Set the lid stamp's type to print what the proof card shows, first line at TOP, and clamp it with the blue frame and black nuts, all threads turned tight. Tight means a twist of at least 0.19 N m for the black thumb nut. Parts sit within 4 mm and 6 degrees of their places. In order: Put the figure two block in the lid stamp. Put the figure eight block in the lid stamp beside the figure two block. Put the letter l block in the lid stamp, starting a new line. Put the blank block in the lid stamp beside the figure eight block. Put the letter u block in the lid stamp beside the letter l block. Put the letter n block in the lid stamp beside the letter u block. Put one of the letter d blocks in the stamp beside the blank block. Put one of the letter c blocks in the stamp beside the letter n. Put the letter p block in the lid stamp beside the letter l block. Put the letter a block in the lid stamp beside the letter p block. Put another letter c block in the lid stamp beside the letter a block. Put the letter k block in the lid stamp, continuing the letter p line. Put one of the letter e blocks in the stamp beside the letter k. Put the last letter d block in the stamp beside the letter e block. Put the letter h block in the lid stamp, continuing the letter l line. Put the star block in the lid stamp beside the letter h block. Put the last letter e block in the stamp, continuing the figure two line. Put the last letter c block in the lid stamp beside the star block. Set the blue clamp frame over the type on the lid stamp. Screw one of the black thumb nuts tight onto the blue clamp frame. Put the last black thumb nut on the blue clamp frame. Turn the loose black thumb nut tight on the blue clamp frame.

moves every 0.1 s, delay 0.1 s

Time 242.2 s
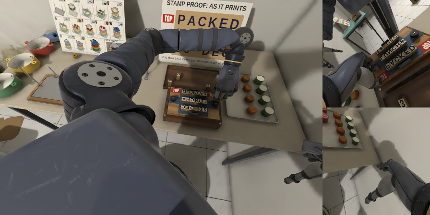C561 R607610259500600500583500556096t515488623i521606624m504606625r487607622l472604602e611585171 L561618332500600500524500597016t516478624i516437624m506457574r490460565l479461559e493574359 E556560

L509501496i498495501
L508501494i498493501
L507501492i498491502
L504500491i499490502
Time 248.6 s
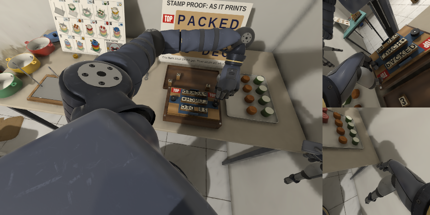C561 R607610259500600500583500556096t515488623i521606624m504606625r487607622l472604602e611585171 L562618332500600500524500597017t516477624i516434624m506457574r490460566l479461559e494575358 E556560

L506500497i498490501
L506500495i498489501
L505501494i498490501
L504501493i498490501
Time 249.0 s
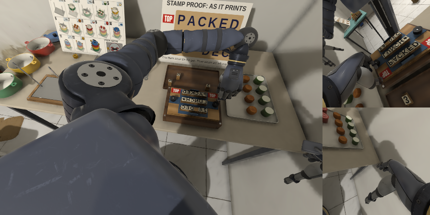C561 R607610259500600500583500556096t515488623i521606624m504606625r487607622l472604602e611585171 L564618332500600500524500597018t516477624i516432625m506457574r490460566l479461559e496575357 E556560

L503501493i498489501
L501500492
L500501492i499489501
L498501492
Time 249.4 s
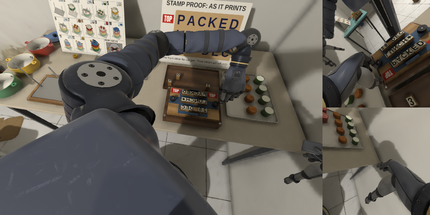C561 R607611259500600500583500556096t515488623i521606624m504606625r487607622l472604602e610585171 L565618329500600500524500597020t516477624i514429625m507457574r490460566l479461559e498575357 E556560

L496501493i500492501e499499501
L495501494e496498502
L495500495i501498501
L494500496i501501500
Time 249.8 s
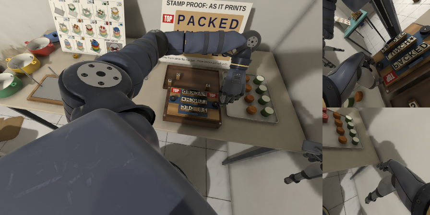C561 R607610260500600500583500556096t515488623i521606624m504606625r487607622l472604602e611585171 L564618327500600500524500597024t516478624i514421626m506457574r490460566l479461559e497575357 E556560

L493500498i501503500
L494500499i501505500
L494500500i501506500
L494500501i501507500
